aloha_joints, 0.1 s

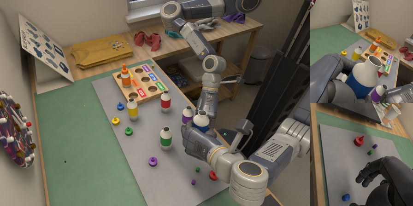R joints 24 74 -113 107 36 -48 54, 386 43 72, 0 0 -100, 64 77 0, 38, tips 15 20 125, 24 73 125, 6 73 126, -10 40 66, -21 39 59. L joints 20 51 -9 56 77 -111 -11, 514 134 232, -61 -61 -50, -70 71 0, 19, tips 15 -28 123, 23 -61 124, 7 -64 125, -10 -42 56, -22 -42 51. Torso joints 630. Base. Camera 805 423 731, -31 -63 -71, -89 45 -1
[0.345, 0.882, -0.150, 0.973, 1.348, -1.936, -0.192, 0.20, 0.015, -0.028, 0.123, 0.023, -0.061, 0.124, 0.007, -0.064, 0.125, -0.010, -0.042, 0.056, -0.022, -0.042, 0.051, 0.421, 1.287, -1.965, 1.869, 0.631, -0.844, 0.950, 0.39, 0.015, 0.020, 0.125, 0.024, 0.073, 0.125, 0.006, 0.073, 0.126, -0.010, 0.040, 0.066, -0.021, 0.039, 0.059, 0.630, 0.000, 0.000, 0.000]

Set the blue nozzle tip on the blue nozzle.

[0.345, 0.882, -0.150, 0.973, 1.348, -1.936, -0.192, 0.04, 0.016, -0.036, 0.122, 0.023, -0.058, 0.124, 0.006, -0.059, 0.123, -0.011, -0.042, 0.056, -0.021, -0.041, 0.051, 0.423, 1.239, -1.991, 1.838, 0.579, -0.826, 0.953, 0.27, 0.015, 0.026, 0.125, 0.024, 0.068, 0.125, 0.006, 0.067, 0.126, -0.010, 0.040, 0.066, -0.021, 0.039, 0.059, 0.630, 0.000, 0.000, 0.000]
